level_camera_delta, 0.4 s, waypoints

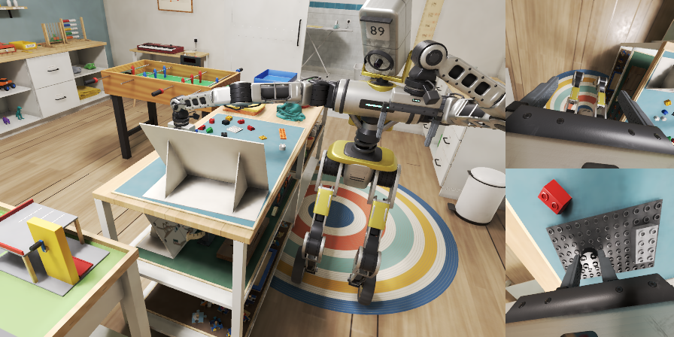R -277 625 1234, 0 100 0, 91 0 -42, 30. L 417 321 763, 0 100 0, -94 0 34, 110. Base. Camera 667, 2 50 87, 100 -5 0

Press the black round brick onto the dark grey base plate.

R500511500500500500470 B500500500
